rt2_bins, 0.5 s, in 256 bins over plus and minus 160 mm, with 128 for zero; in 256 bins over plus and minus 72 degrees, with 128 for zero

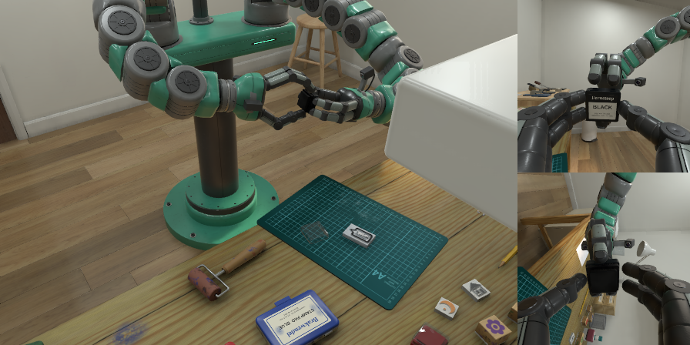R 772 -145 192, 23 95 -21, 4 21 98, 42, tips 0 -29 145, 12 30 146, -12 30 146. L 774 -124 184, -10 -96 25, -100 10 0, 34, tips 0 24 144, 12 -27 146, -12 -26 146. Camera 1387 -609 579, -69 41 -60, 51 86 -1

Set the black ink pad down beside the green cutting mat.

0 128 129 128 128 128 128 183 128 127 128 128 125 128 128 124 128 128 128 128 128 128 128 216 128 128 128 128 128 128 128 128 128
